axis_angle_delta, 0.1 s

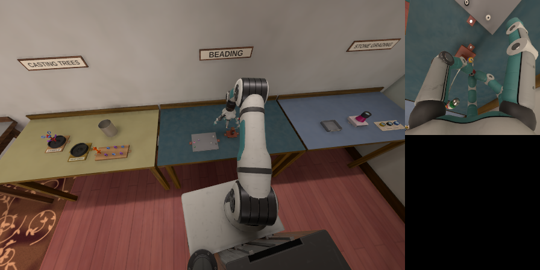R 664 -190 954, 0 0 -100, 91 -42 0, 8, tips 0 -12 131, 89 -29 145, 7 10 132, -8 10 132, -95 -31 143. Camera 14 168 1799, 56 -14 -81, -24 -97 0

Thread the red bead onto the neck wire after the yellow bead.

position: 0.1 0.1 -1.1; gripper: 0.0; thumb: 0.0 0.6 -0.5; index: 0.0 0.0 0.0; middle: -0.3 -0.5 -0.4; ring: 0.4 -0.4 -0.3; little: 0.0 0.0 0.0
